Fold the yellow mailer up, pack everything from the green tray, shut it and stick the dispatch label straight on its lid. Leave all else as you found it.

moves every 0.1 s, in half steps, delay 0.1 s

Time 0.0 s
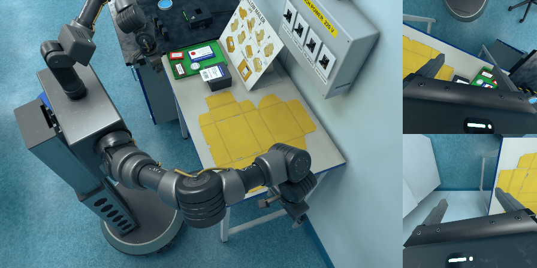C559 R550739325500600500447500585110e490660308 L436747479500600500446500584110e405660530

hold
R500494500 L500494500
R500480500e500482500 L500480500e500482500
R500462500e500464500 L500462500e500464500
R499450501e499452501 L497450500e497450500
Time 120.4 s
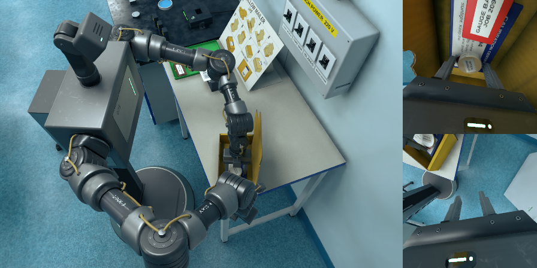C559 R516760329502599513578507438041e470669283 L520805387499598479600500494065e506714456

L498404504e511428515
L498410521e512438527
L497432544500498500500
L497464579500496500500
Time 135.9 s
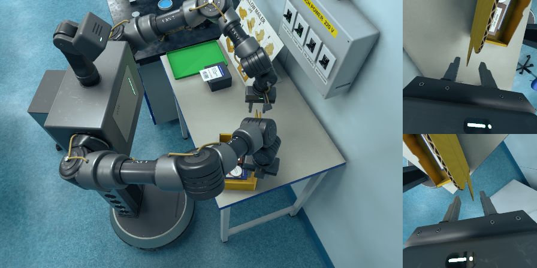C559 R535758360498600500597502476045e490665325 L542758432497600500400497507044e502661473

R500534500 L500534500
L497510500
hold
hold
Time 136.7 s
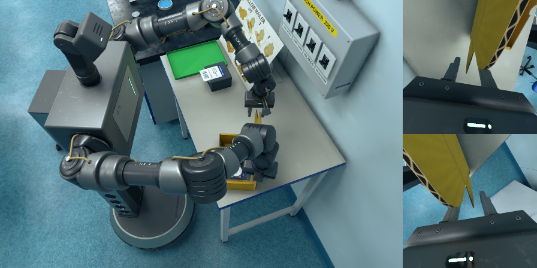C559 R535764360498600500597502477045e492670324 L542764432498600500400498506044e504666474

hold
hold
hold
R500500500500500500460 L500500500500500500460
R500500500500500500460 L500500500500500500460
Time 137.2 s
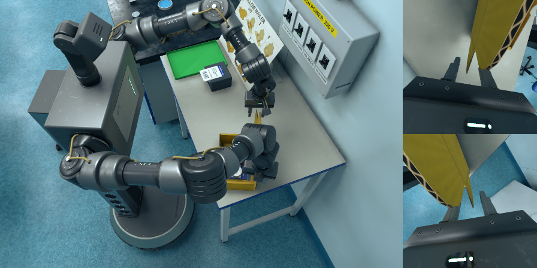C559 R535764360498600500597502477045e492670324 L542764432498600500400498506044e504666474

R500500500500500500460 L500500500500500500460
R500500500500500500473 L500498500500500500469
hold
hold
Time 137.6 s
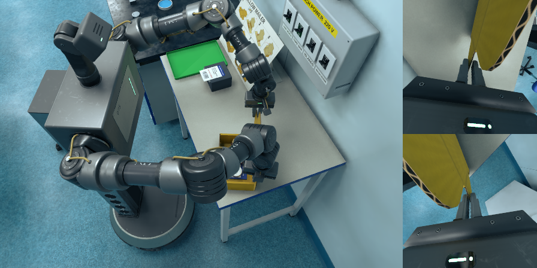C559 R535764360498600500597502477002e492670325 L542764432497600500400497506003e504667473

hold
hold
R497500500500504500500 L497500500499498499500
R487500504500520494500 L487500498499482496500
R476502506502538490500 L478500496497462494500
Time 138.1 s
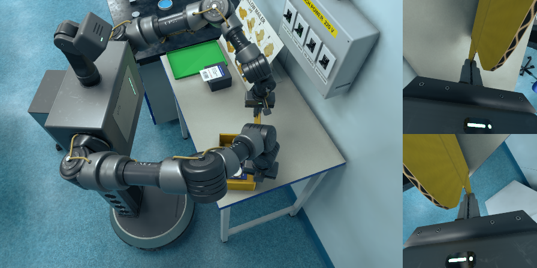C559 R535764360498600500597502475002e492670323 L542764432498600500400498504002e504666475

R468502510502552487500 L472500493498448491500
R468504513503560486500 L469500493496442493500
R470506517506562486500e494506473 L471500492495440491500
R471506519508562485500 L469502490495440491500
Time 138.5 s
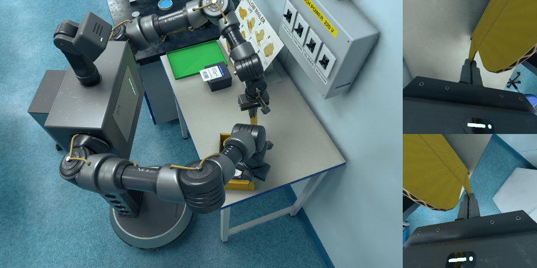C559 R529764361507600499581494441002e490671317 L536764431506600499405505469002e504667481

R474508522508560485500 L469502487492440491500
R475508523511562485500 L469504487492438491500
R478510523512562484500 L472504485489438491500
R479510522512560484500 L472506482489440491500
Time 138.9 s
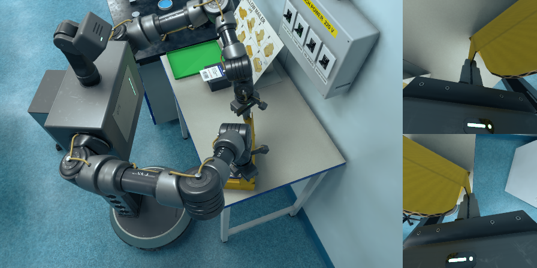C559 R524766365516599499547491412002e490673315 L530765430515599499428510432002e505669483

R479512522513558482500 L475506482488442492500
R481512523515558481500 L475508482486442491500
R479516522515556475500e509512522 L475510482485442489500
R478522520515550470500e511512533 L477510481482444489500
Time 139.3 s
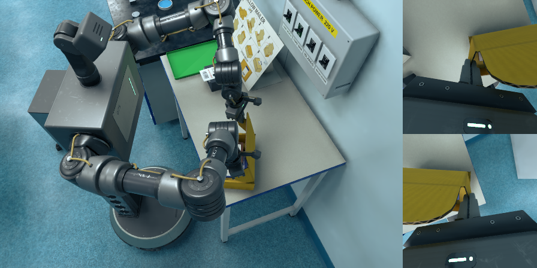C559 R521767369526597499512496401002e491676316 L526767427523597498457509410002e506672482

R474530516510532464500e515502554 L475512482481448485500
R471534507504514463500e517504569 L475516485481454479500
R479526503501502477500 L473522492486470470500e502508441
L473524497491486470500e495494421
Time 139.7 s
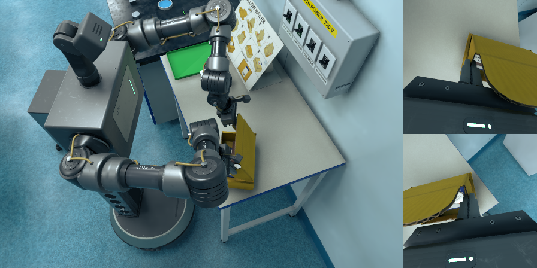C559 R516771372549587497487504401002e494675326 L522769423538592498494500400002e507675475

R497510500500500503500 L483516499497496479500e494490440
Le496494466
L501500499500500494500
hold
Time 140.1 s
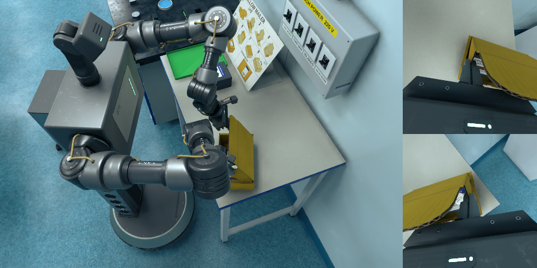C559 R515772372553585497488504401002e495676330 L518773423550586497499497400002e506674465

hold
R500500500500500500500
hold
hold
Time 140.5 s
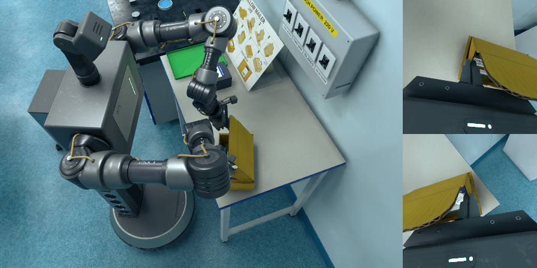C559 R515772372553584496488503401002e495676330 L518773423551586497499497400002e506674465

hold
R500500500500500500531
hold
hold
hold
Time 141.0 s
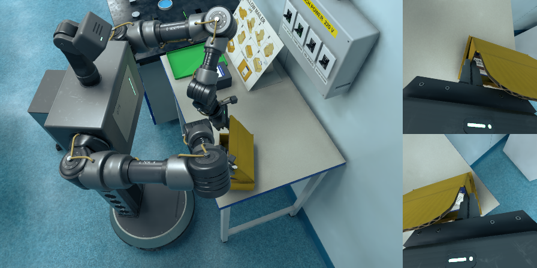C559 R515772372553584496488503401006e495676330 L518773423551586497499497400002e506674465

hold
hold
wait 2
R494492500503500503500
R479470501503500506500e490460501
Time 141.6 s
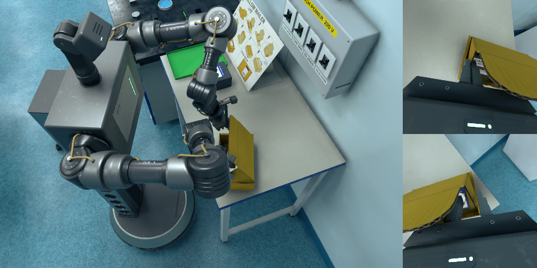C559 R515772372553585496488503401033e494676329 L518773423551586497499497400002e506674465

R472456499507502507500e483444491
R473460495516504512500
R482474487529508520500
R491484478541510527500
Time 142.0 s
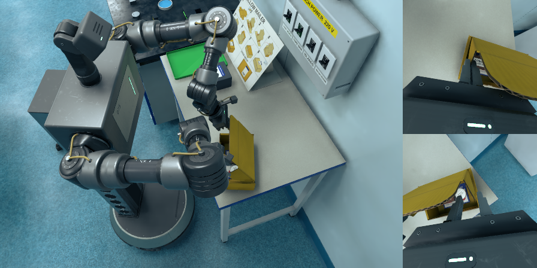C559 R510766372549587501486509401033e492669325 L518773423551586497499497400002e506674464

R497490476550510530500
R498490477553510531500
R497488481553510531500
R495486483554510532500
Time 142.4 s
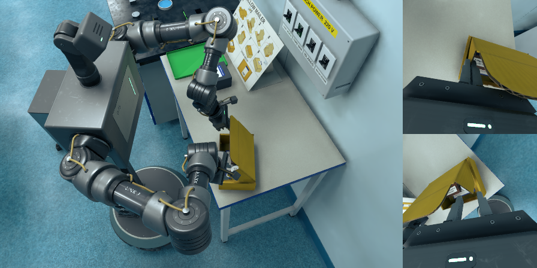C559 R509763367532591526475535410033e480676293 L518773422551586497499497400002e506674464

R496484484554510532500
R501484486554510532500
R503486492553510531500e447550448
R504486499551510532500e461546460
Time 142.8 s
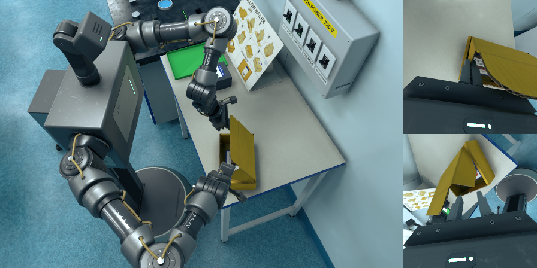C559 R509759364514578561456560433033e463690271 L518773423551586498500497400002e506674464

R503486503551512532500e464548473
R504486504551512532500
R506486503553510531500
R508484503553510531500
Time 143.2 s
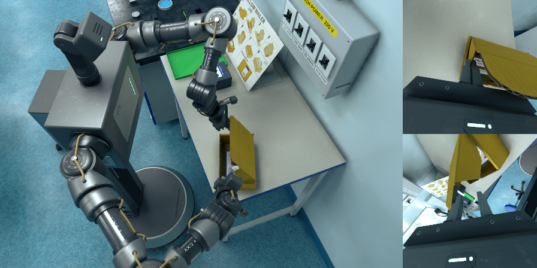C559 R510757364505554584437567461033e457701267 L518773423551586497499497400002e506674464

R508484503554510532500
R508484503551510532500
R510484505550510530500
R509484510545510529500
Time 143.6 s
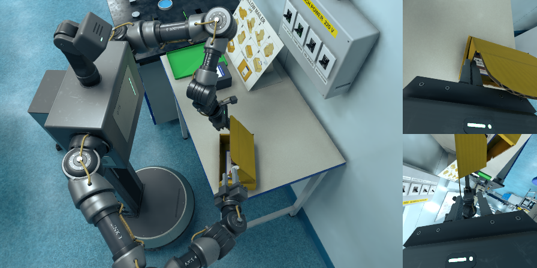C559 R512753364503521598421561490033e453715266 L518773423551586497499497400002e506674464

R508488523536508521500
R507494540521506511500
R505498553
R503498557501500501500
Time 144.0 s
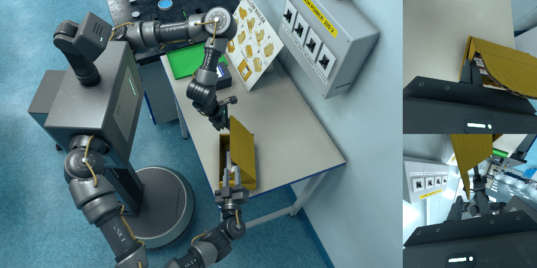C559 R513751368507501600414551505033e453723268 L518773423551586498500497400002e506674464

R502498547
R500500527
hold
hold
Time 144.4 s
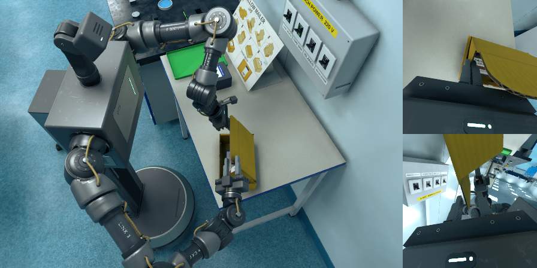C559 R514751377506500600414551506033e457726272 L518773423551586498499497400002e506674464

hold
hold
hold
R499500501
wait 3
R499498501500500500467 L499500499499500499528
hold
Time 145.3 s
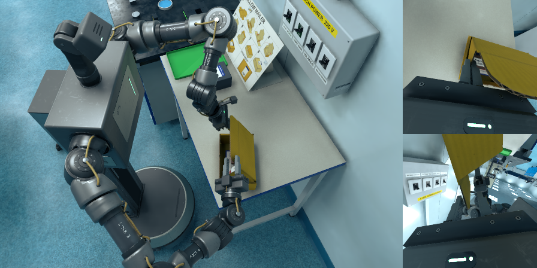C559 R514751377507500600414551506033e457726272 L518773423551586498500497400002e506674464

hold
hold
hold
hold
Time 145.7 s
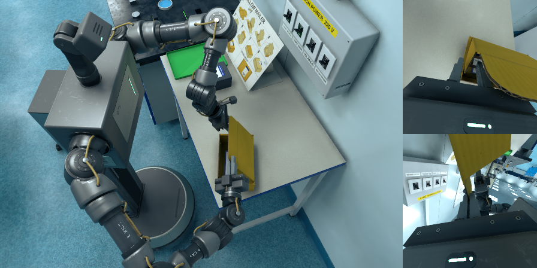C559 R514751378507500600414551506002e457726272 L518773423552585497499497400030e506674464

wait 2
L494490503
L481466503
L474448510500500503500e483438502
L483448526501500510500e484438539
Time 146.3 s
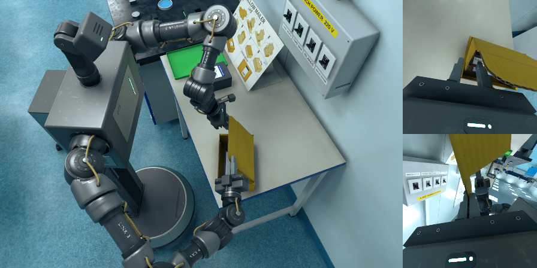C559 R514751378507500600414551506002e457726272 L516769423552585497499497400030e505671464

L502454550501500518500e486450591
L521458573499500525500
R497506503499500493500 L536464578496498531500
R490512504500500473500 L550480557490492536500
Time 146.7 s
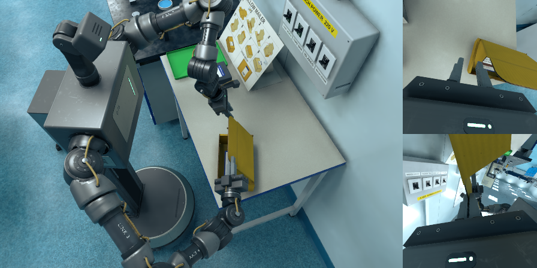C559 R513751377507500600414551506002e457726272 L517759434540592497500497400030e502661480

R483520502498500453500e500494497 L563500527483486540500
R479524501495500442500e500494497 L577520498474482543500
R479526498496500436500 L587532480470478544500
R480528499497500435500 L590536474468476545500
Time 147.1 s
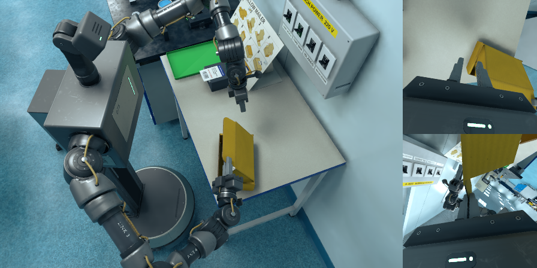C559 R509754378507500600436577504002e456725271 L530760438513598486513484402030e500666500

R482530498496500433500 L583536470468474545500
R480530499497500432500 L571536459470470544500
R482532501497500432500 L553536446474466543500
R484532501496500433500 L530538429480462543500
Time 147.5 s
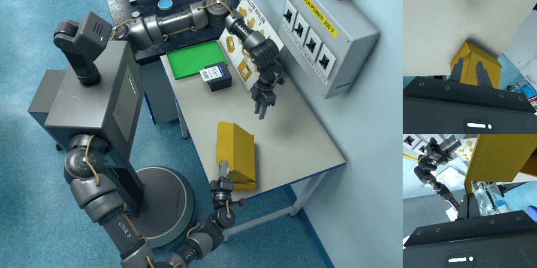C559 R505761378506500600482598501002e455727271 L547768430483591463542472414030e507685490

R487532501496500433500 L513538417484458542500
R489532500496500433500e508504509 L501540409487454542500
R492530500496500433500e511502509 L494538408488454541500
R497528500496500433500 L493538406490454539500e497566435
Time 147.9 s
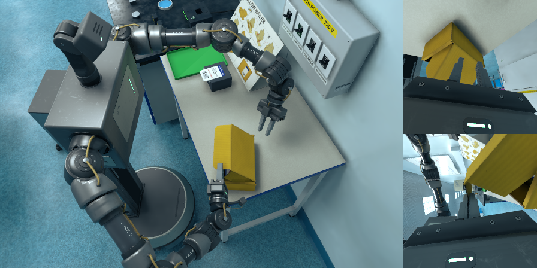C559 R503767378507500600522597499002e456728272 L548775414472581449570481431030e509696476

R500530500496500433500 L494536411490458536500e491564437
R503528500496500433500 L496530425492464532500e488554443
R504526499497500435500 L497524443493472525500
R506522500495500439500
